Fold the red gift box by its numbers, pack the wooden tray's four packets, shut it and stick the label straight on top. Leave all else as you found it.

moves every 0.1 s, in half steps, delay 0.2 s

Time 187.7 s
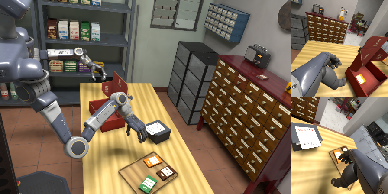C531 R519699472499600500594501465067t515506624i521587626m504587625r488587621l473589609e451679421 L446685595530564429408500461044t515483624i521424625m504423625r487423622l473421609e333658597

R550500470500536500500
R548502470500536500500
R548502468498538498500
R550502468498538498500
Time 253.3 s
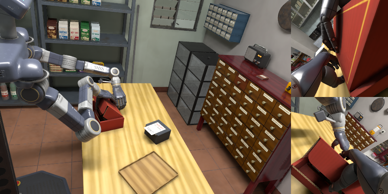C531 R466701542510599508578487561096t515489623i521603625m504606625r488607622l472604602e459676447 L484716560511598487462517591030t515475624i521430625m504431625r487431622l473428609e397656583

Li500501500
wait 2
Ri499489502
hold
Li500499500
R496504496
Ri500488503
hold
Ri500489503
hold
Ri500489502
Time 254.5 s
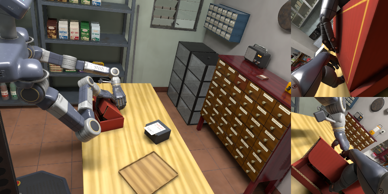C531 R466701542510599508578487561096t515490623i521602625m504606625r488607622l472604602e459676447 L484716560512598487462517591029t515475624i521431625m504431625r487431622l473428609e397656583

hold
hold
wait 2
Rt500502501
hold
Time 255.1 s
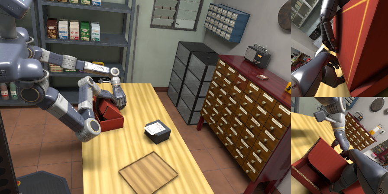C531 R466701542510599508578487561096t515489623i521602625m504607625r488607622l472604602e459676447 L484716560512598487462517591029t515475624i521431625m504431625r487431622l473428609e397656583

hold
Ri500488503
hold
Ri500489503
Ri500489502
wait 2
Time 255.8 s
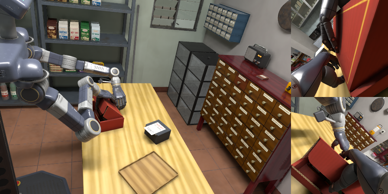C531 R466701542510599508578487561096t515488623i521602625m504607625r488607622l472604602e459676447 L484716560512598487462517591029t515475624i521431625m504431625r487431622l473428609e397656583

hold
Ri500489503 Li500501500
hold
hold
hold
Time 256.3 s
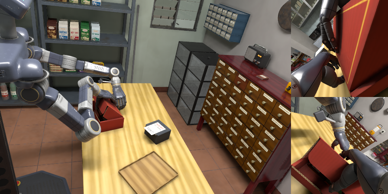C531 R466701542510599508578487561096t515489623i521602625m504607625r488607622l472604602e459676447 L484716560512598487462517591029t515475624i521431625m504431625r487431622l473428609e397656583

Ri499490502
Li500499500
hold
hold
Ri500490502
hold
Ri500489502
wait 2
Ri500488503
hold
Ri500489503
Ri500489502
hold
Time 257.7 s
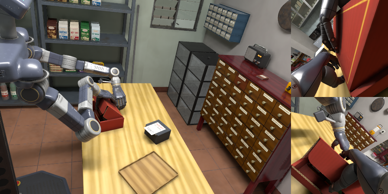C531 R466701542510599508578487561096t515489623i521602625m504607625r488607622l472604602e459676447 L484716560512598487462517591029t515475624i521431625m504431625r487431622l473428609e397656583

Rt501504500
hold
hold
L491478519498496498500t500497500i500503500m500503500r500504500l500503500
